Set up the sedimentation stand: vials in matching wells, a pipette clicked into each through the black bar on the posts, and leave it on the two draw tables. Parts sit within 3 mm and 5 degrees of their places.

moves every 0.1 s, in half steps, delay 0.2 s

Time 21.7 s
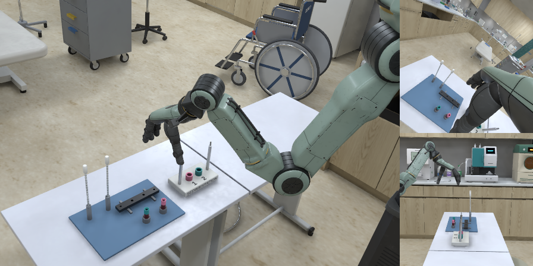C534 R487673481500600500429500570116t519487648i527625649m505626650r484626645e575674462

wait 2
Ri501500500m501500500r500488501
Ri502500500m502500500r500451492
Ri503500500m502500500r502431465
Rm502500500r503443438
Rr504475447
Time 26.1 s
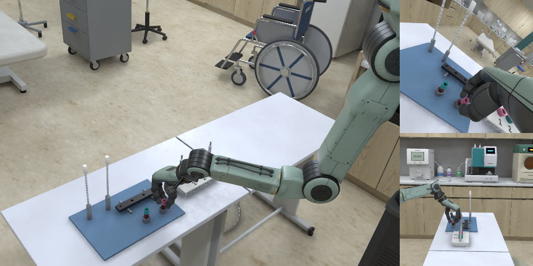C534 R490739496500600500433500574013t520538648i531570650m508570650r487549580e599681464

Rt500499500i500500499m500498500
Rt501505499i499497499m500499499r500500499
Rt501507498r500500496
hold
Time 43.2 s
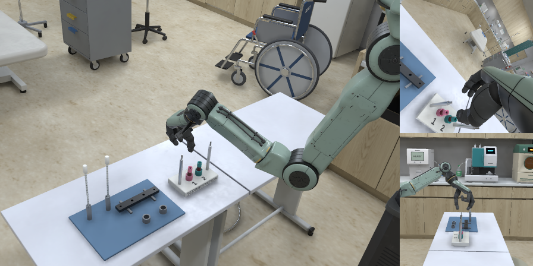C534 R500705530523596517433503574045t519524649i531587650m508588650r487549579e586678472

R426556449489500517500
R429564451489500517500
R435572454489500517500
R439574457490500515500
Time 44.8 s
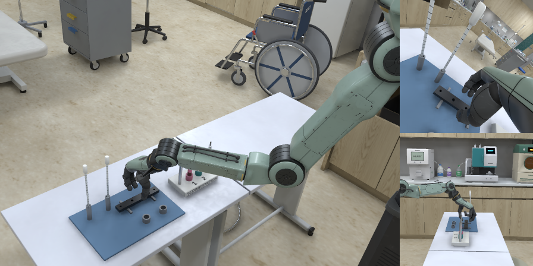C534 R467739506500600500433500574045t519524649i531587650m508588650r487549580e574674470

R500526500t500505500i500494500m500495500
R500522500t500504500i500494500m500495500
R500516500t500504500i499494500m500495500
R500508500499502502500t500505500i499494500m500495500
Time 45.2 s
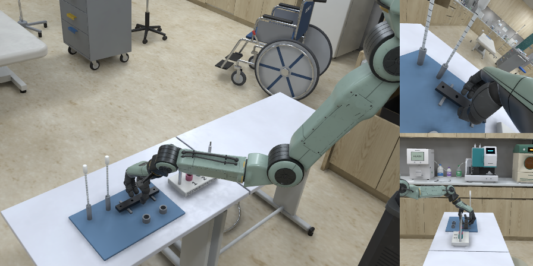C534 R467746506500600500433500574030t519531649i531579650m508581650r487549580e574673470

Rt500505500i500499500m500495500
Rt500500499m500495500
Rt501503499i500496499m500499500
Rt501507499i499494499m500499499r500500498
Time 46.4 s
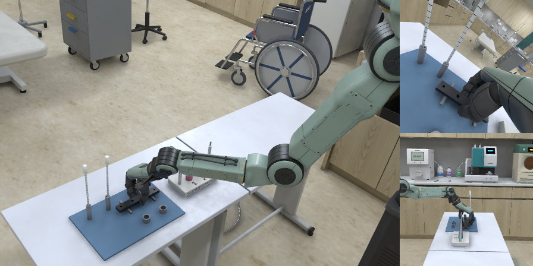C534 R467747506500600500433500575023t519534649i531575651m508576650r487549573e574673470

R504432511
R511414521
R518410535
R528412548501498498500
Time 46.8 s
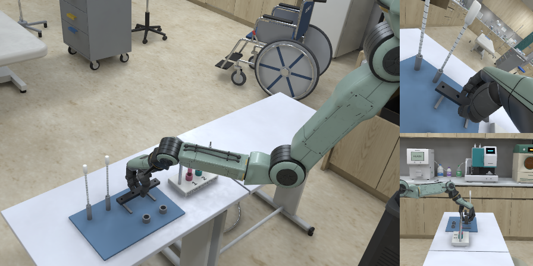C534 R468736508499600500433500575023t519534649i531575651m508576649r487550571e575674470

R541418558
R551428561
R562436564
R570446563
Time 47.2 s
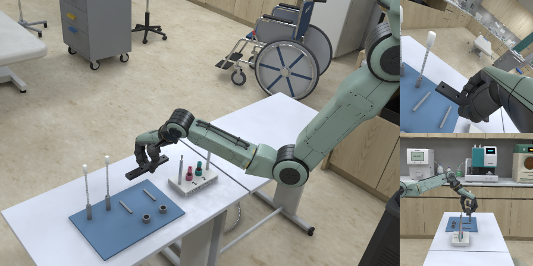C534 R474719517499600500433499574023t519534649i531575651m508576649r487550571e579675472

R579456558
R588466554
R595476547
R597488541501500496500
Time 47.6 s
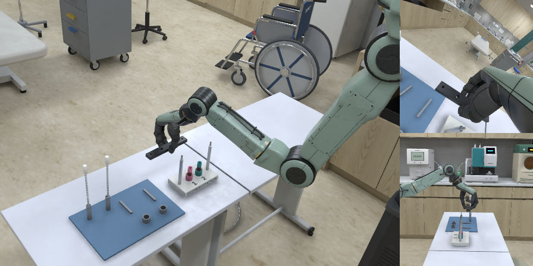C534 R491706531499600500433499574023t519534649i531575651m508576649r487550571e586677475

R589506529
R573520517
R544526509
R516524502
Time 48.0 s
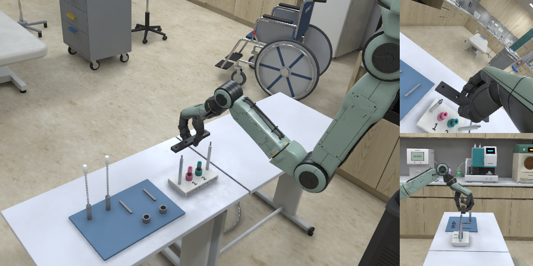C534 R511705539501600500433500574023t519534649i531575651m508576649r487550571e598680474

R503516500
hold
hold
hold
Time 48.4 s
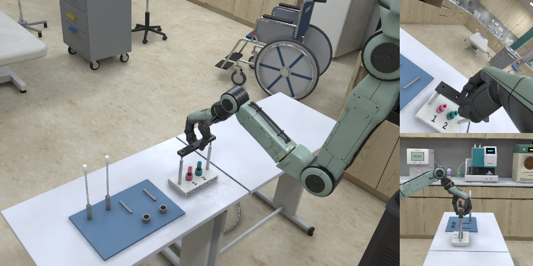C534 R515709540501600500433500574023t519534649i531575651m508576649r487550571e602681471

hold
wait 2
R502506501498504503500
R502514501495508506500
R502520501
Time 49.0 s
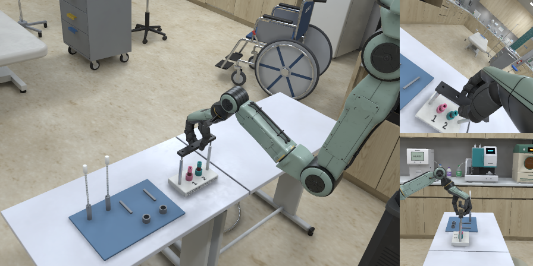C534 R515709540501600500433501574023t519534649i531575651m508576649r487550571e602681471

R502520501
R500522500
R500522500
R500514500
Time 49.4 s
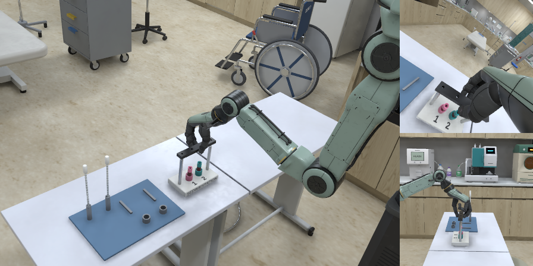C534 R515713540499600498435501576023t519534649i531575651m508576649r487550571e604681470

hold
hold
hold
hold
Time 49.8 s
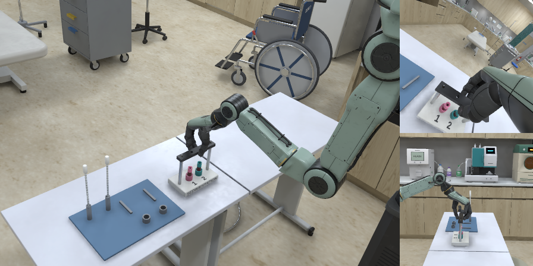C534 R515716540499600498435500576023t519534649i531574651m508576649r487550571e604681470

Rt500503499i500498499m500499500
R500500500t500499500i500499500m500499500
Ri500501500m500501500
hold
Rt500499500i500501500m500502500
R500496500i500502500m500502500
R500478500t500497500i500503500m500502500
R497456498t500498500r500500501
R483434489t501501500i500503500r500499504
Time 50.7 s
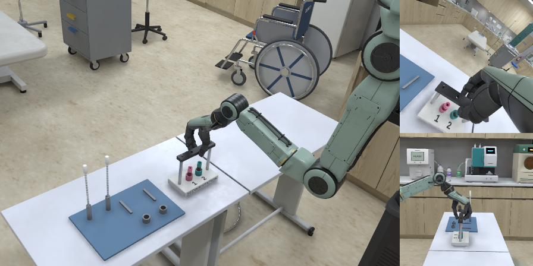C534 R515715540499600498435500576027t519531649i531577651m508578650r487550571e604681470

R465420477i500502499r500499506
R442424464m500501500r500499506
R426436455500498500500
R418448448
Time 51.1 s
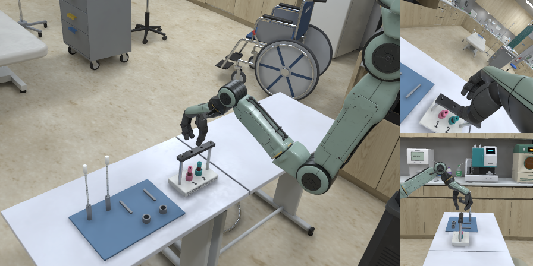C534 R510700536498600499435500576029t519532649i531580650m508579650r487549577e599680472

R415458446i500499500r500500501
R412464443501498498500
R411468442
R409474441
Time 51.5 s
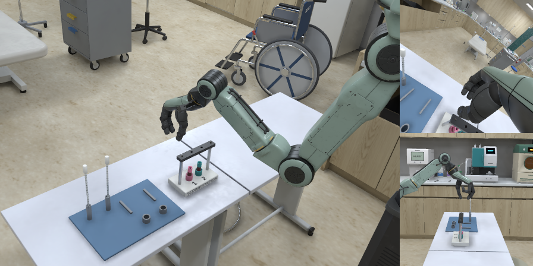C534 R492689525499600499435500576029t519532649i531580650m509580650r487548579e585677475

R409478441500498500500
R411482442
R409486441
R407494440500498500500
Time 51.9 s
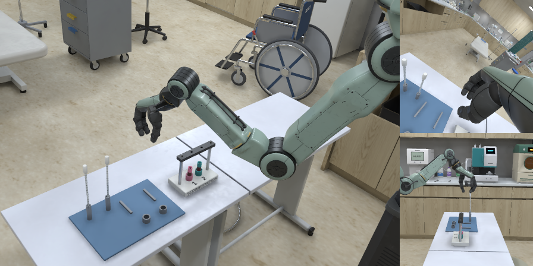C534 R472684512500600500434500575029t519532649i531579650m509580650r487548579e569671474

R411500442
R421512448
R437522458
R463526476
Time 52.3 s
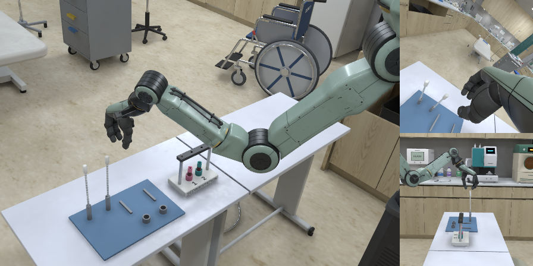C534 R452683499501600500433501575029t519532649i531579650m509580650r487548579e554662470

R486522492
R498514499
hold
hold
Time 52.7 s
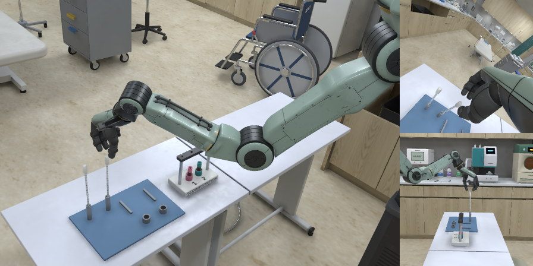C534 R445688494501600500433500575029t520532649i531579650m509580650r487548579e549658467

hold
hold
R500514503t500505499i500497500m500497500
R500526503500498500500t500507499i500496500m500495500
R502528501i500496500
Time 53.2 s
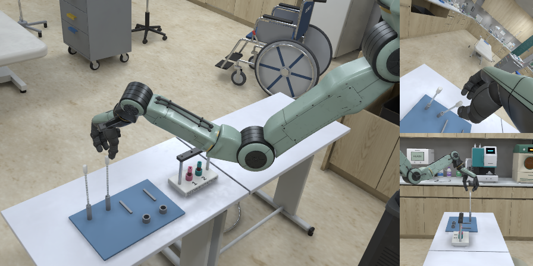C534 R445689494500600500433500575029t520532649i531579650m509580650r487548579e549659467

R500524500t500503500i500496500m500495500
R500520500t500502500i500496500m500495500
R500516500t500503500i500495500m500495500
Rt500503500i500495500m500495500
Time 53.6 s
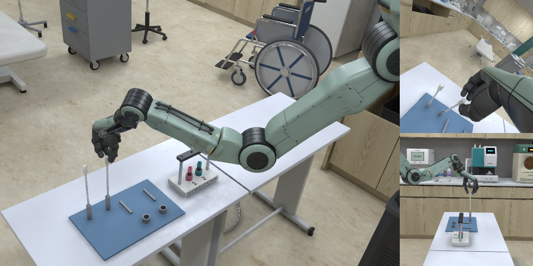C534 R445694494500600500433500574017t520538648i531574650m509574650r487548579e551660467

Rt500503500i500495500m500495500
Rt500503500i500495500m500495500
Rt500504500i500495500m500495500
Rt500501500i499499500m500499500
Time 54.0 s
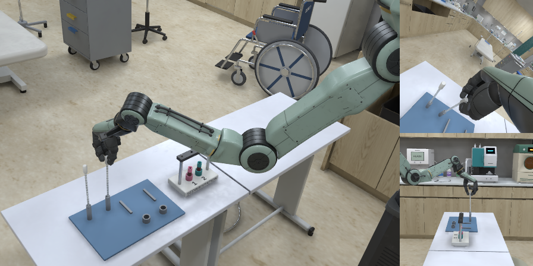C534 R445696494500600500433500574008t520541648i531569650m509568650r487548579e551660467

Rt500505499i499498499m499499499r500500498
Rt501506497i499498498m499499498r500500496
Rt501508498i499495499m500496499
Rm500497499r500500496
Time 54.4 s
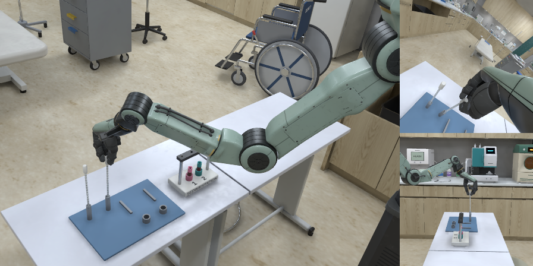C534 R445696494500600500433500574005t520542649i531567651m509565650r487548579e551660467

Ri499494499r500500497
Ri499495498r499498499
Ri499496498r499498500
hold
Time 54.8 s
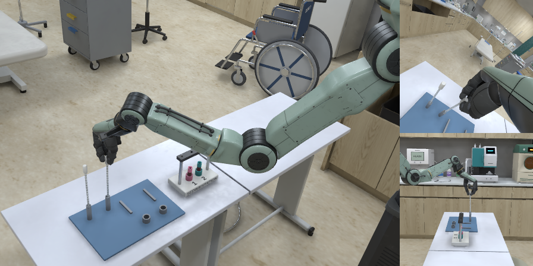C534 R445696494500600500433500574003t519543649i531566651m508563649r487548574e551660467

Rr500499500
hold
hold
hold
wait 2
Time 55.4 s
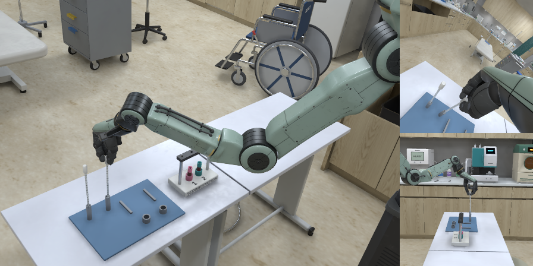C534 R445696494500600500433500574003t519544649i531567650m508563649r486546574e551660467

hold
R500496500
R500484500e503486500
R500466500e503468500
R500452500e502458501
R503450500e500458500
R502454501e500460500
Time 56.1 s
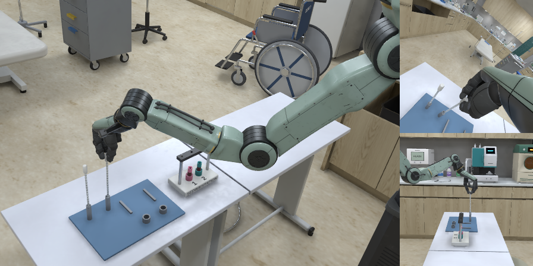C534 R445692494500600500433500574003t519544649i531567650m508563649r486546574e551657467

R500462500e502462501
R500464500e502462501
R500468500e503462500
R500478500e504468501
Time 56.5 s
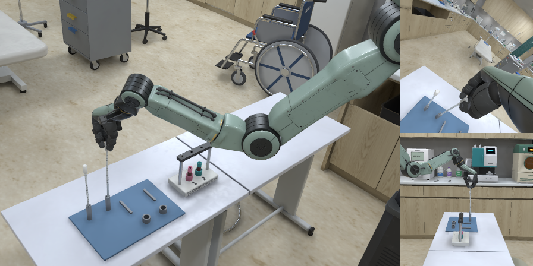C534 R445682494500600500433500574003t519544649i531567650m508563649r486546574e551648467

hold
hold
R500502500
hold
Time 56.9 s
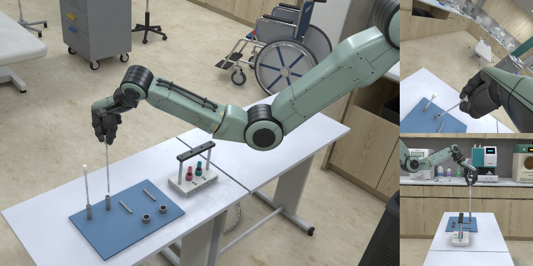C534 R445677494500600500433500574003t519544649i531567650m508563649r486546574e551641467

hold
R515490510
R532482520
R554474532499500502500
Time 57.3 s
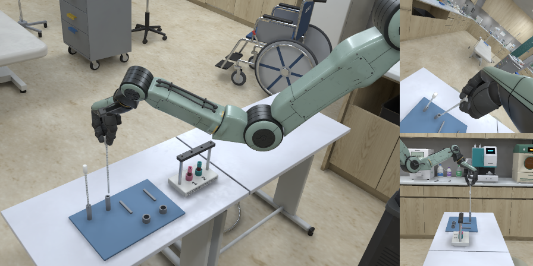C534 R445678494500600500433500574003t519544649i531567650m508563649r486546574e551642467

R569466545
R578462549500500500500
R582460552
R583462550501500498500
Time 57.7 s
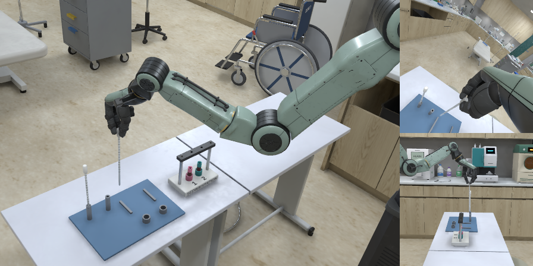C534 R455672501499600500433499574003t519544649i531567650m508563649r486546574e559647470

R582464552
R582464552501500498500
R583464553
R585468554
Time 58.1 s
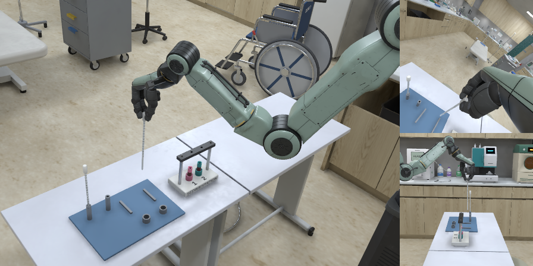C534 R473664512498600501433498574003t519544649i531567650m508563649r486546574e569652474

R585470554500502500500
R585472554
R586474553501500498500
R586480555
